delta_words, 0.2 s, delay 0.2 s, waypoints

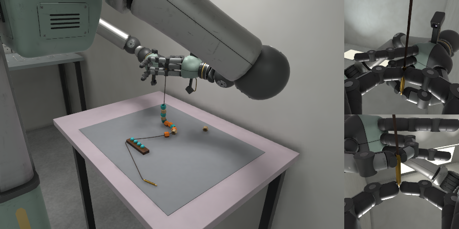R -24 208 895, -86 -10 49, -50 4 -87, 0, tips 0 -13 129, 23 88 140, 0 6 131, -23 88 140. L -21 246 892, 38 0 -92, 92 0 38, 0, tips 0 12 129, 23 -86 142, 0 -5 131, -23 -88 140. Base. Camera 487, 1 43 90, 100 -2 0

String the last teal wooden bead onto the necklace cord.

R right 8 down 2 near 4 open 30t500485500i500509493m500517500r500512492 L right 0t500496498i500501501m500506496r500507504 B500500500
